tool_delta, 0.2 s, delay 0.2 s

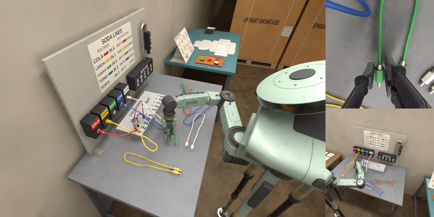R 27 865 712, -1 99 -15, 99 3 12, 17. Base. Camera 915, -1 66 75, 100 1 0

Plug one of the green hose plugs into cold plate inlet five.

R520512415526525474483 B500500500
